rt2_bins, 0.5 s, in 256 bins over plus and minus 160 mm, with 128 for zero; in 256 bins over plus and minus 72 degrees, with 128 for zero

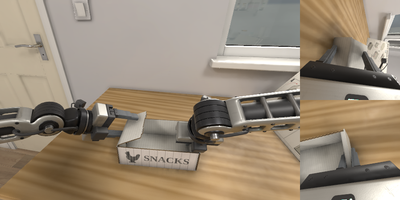R 471 -117 800, 53 -4 -85, -7 -100 1, 10. L 486 91 849, 49 -73 -48, -4 -57 82, 79. Base. Camera 130 4 1141, 88 3 -48, 4 -100 0

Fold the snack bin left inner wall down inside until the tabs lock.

0 128 128 128 128 128 128 236 128 120 108 179 125 128 99 128 128 128
